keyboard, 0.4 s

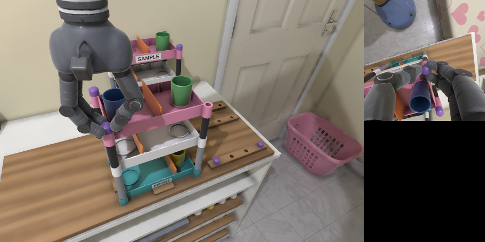R -120 270 297, 0 100 -4, -100 0 -10, 7, tips 0 -16 175, 15 13 177, -15 15 177. Base. Camera 577, 4 66 75, 100 -6 0

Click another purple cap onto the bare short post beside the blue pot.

> r9 w1 z9 thumb 0 -11 2 index 0 9 1 middle 0 10 1
